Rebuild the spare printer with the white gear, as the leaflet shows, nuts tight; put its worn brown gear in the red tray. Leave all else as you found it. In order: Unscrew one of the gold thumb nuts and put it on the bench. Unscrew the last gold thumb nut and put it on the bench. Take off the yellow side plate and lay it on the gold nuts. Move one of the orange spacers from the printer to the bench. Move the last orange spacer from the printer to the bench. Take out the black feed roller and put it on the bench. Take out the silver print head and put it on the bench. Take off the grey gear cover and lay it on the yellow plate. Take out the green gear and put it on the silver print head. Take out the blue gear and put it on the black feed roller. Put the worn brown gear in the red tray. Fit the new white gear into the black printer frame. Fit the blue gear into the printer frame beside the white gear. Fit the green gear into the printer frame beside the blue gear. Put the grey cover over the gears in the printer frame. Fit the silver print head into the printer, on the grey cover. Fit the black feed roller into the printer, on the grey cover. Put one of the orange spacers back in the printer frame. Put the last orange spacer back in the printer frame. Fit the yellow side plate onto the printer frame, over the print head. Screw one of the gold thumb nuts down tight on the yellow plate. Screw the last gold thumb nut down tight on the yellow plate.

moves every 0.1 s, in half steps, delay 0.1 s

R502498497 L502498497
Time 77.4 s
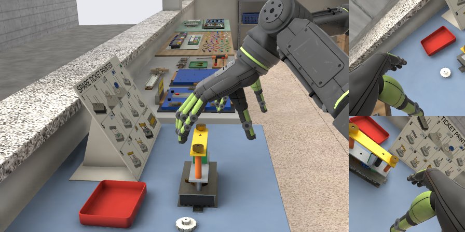C520 R543585507500600500401500510096t515488623i521606624m504606625r487607622l472604602e637532535 L516566416500600500599500490096t515512623i521394624m504394625r487393622l472396602e568551349

R502494497 L502494497
R501484498e500488500 L501484498e500488500
R501470498e500474500 L503472499e500474500
R502460497e500462500 L503460499e500464500
R502452497e500458500 L502454497e499458502
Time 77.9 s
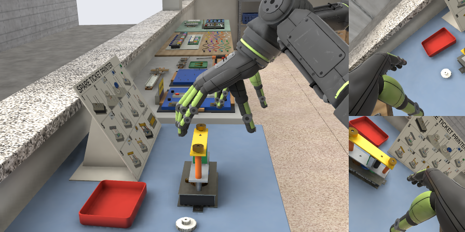C520 R543580507500600500401500510096t515488623i521606624m504606625r487607622l472604602e637529535 L516562416500600500599500490096t515512623i521394624m504394625r487393622l472396602e568548350

R501446498e501456498 L502448497e501454503
R503452499e501458498 L501452498e501456503
R503456499e500460500 L501458498e500460500
R501458498e497460501 L504458498e500460500
R502458497e498460499 L504458498e500460500
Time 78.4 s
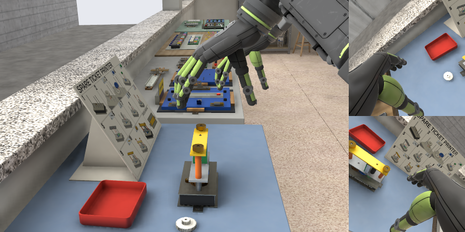C520 R543567507500600500401500510096t515488623i521606624m504606625r487607622l472604602e637517535 L516549416500600500599500490096t515512623i521394624m504394625r487393622l472396602e568536350

R502460497e500462500 L502460497e500462500
R502460497e500462500 L502460497e500462500
R501458498e498462499 L501460498e500462500
R503458499e500462500 L501460498e499462502
R504460498e499462502 L504462498e498464499
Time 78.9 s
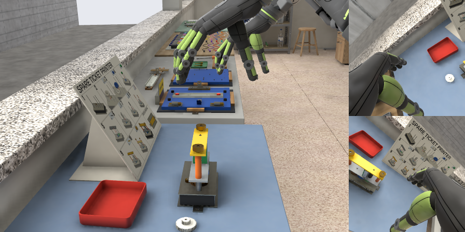C520 R543557507500600500401500510096t515488623i521606624m504606625r487607622l472604602e637507535 L516538416500600500599500490096t515512623i521394624m504394625r487393622l472396602e568525350

R502460497e497460501 L504460498e498462499
R502458497e498458499 L502456497e500460500
R501460498e498460499 L502458497e500462500
R502466497e497462501 L502466497e498466499
R504478498e496472502 L501480498e498476496
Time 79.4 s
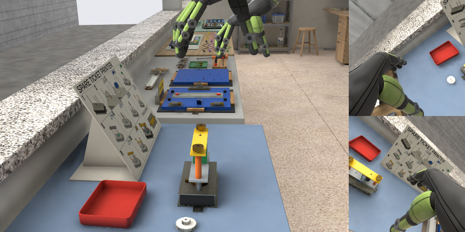C520 R543546507500600500401500510096t515488623i521606624m504606625r487607622l472604602e637496535 L516528416500600500599500490096t515512623i521394624m504394625r487393622l472396602e568514350

hold
hold
hold
hold
hold
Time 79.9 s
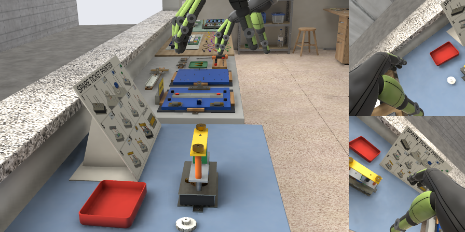C520 R543545507500600500401500510096t515488623i521606624m504606625r487607622l472604602e637492536 L516526416500600500599500490096t515512623i521394624m504394625r487393622l472396602e568511349

B502501501
B509508504
L500498496 B520519508
R492498490 B530529512
B536534515
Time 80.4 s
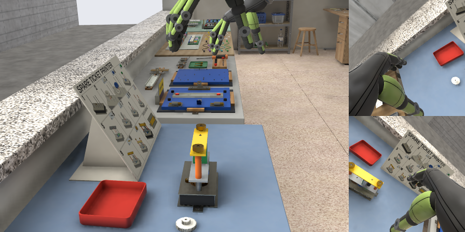C520 R534544499499600499400499508096t515488623i521606624m504606625r487607622l472604602e626492528 L510525407499600499600501492096t515512623i521394624m504394625r487393622l472396602e561511340

B535533515
B529527512
B518517507
hold
hold
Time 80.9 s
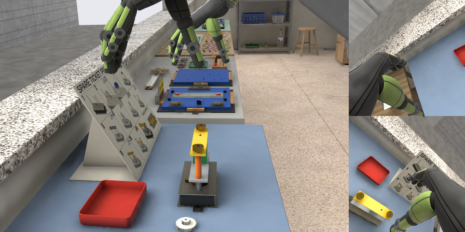C520 R513545480501600501400501504096t515488623i521606624m504606625r487607622l472604602e608492517 L492527388500600500600500496096t515512623i521394624m504394625r487393622l472396602e550511327

hold
hold
hold
hold
hold
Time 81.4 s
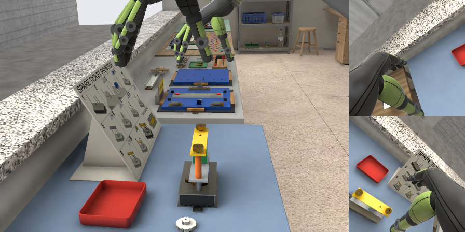C520 R515545482500600500400500505096t515488623i521606624m504606625r487607622l472604602e608492517 L494527390500600500600500495096t515512623i521394624m504394625r487393622l472396602e550511327

hold
hold
hold
R501498498
R499498497500502500500
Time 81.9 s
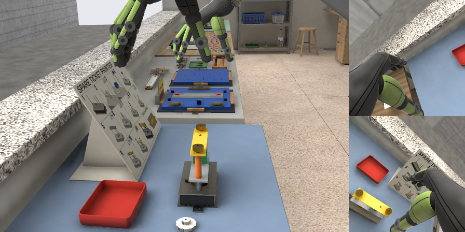C520 R516544483500600500400500505096t515488623i521606624m504606625r487607622l472604602e609492517 L495526391499600499600501495096t515512623i521394624m504394625r487393622l472396602e550511327

R502496504498504499500
R509494512496508500500
R514492520493512500500
R515492526490514501500
R516492531488518500500e523508512
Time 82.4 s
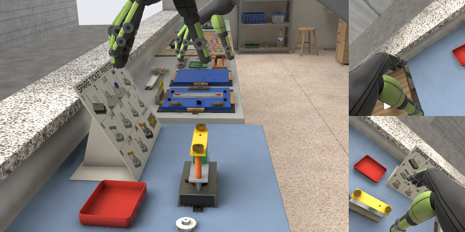C520 R517544486500600495401500512096t515488623i521606624m504606625r487607622l472604602e611493518 L495526390500600500600500495096t515512623i521394624m504394625r487393622l472396602e550511327

R520492533487520499500e526508511
R523494535484524500500e530514516
R525496539481526500500e533522518
R529498541478528498500e535526519
R532502540475530499500e534532521
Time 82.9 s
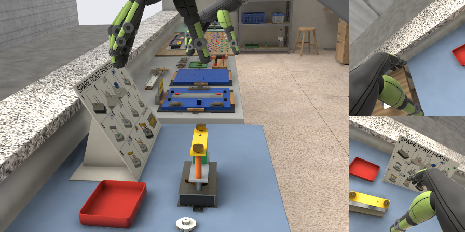C520 R523543496497598479406504533096t515488623i521606624m504606625r487607622l472604602e619498523 L495526390500600500600500495096t515512623i521394624m504394625r487393622l472396602e550511327

R531506538473530498500e533536523
R530510532470530496500e530542523
R528514527465530495500e529546522
R526520518464528494500
R525524508460526492500
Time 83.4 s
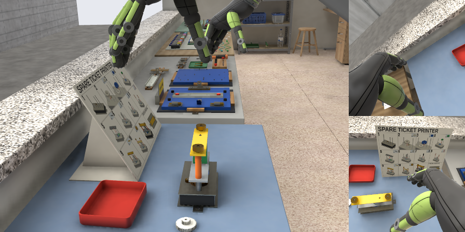C520 R530546505491588453419521555096t515488623i521606624m504606625r487607622l472604602e629509529 L495526391500600500600500495096t515512623i521394624m504394625r487393622l472396602e550511327

R522526499459526491500
R516526489458522488500e504564517
R510528476457518486500e491570515 L502498497
R505528465458516484500e483572513
R500526451459512482500e475568510
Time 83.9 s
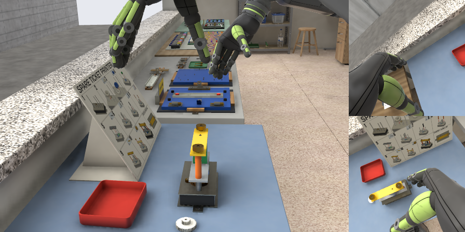C520 R534553501486563424435552556096t515488623i521606624m504606625r487607622l472604602e631526534 L495526390500600499600500495096t515512623i521394624m504394625r487393622l472396602e550511327

R495520439462506481500
R494516429464502478500e451562503
R492512420468498476500e442558499
R492506413473494474500e431542493
R494502410482492472500e429532489
